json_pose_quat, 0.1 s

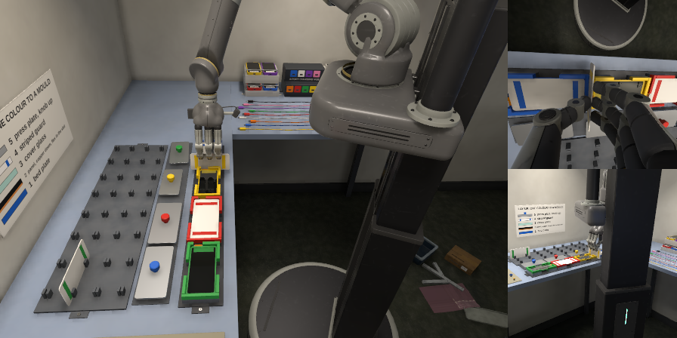R 504 -68 81, -7 16 -98, -38 91 18, 0, tips 0 -13 176, 30 8 178, 0 7 179, -30 6 178. Base. Camera 82 784 712, 24 -77 -59, -95 -32 4
{"arm": {"position": [0.504, -0.068, 0.081], "rotation": [0.018, 0.196, -0.977, -0.086], "gripper": 0.000, "thumb": [0.000, -0.013, 0.176], "index": [0.030, 0.008, 0.178], "middle": [0.000, 0.007, 0.179], "ring": [-0.030, 0.006, 0.178]}, "base": [0.000, 0.000, 0.000]}

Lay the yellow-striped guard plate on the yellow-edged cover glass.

{"arm": {"position": [0.504, -0.068, 0.115], "rotation": [0.013, 0.188, -0.978, -0.087], "thumb": [0.000, -0.003, 0.172], "index": [0.030, 0.004, 0.176], "middle": [0.000, 0.001, 0.176], "ring": [-0.030, 0.002, 0.176]}}
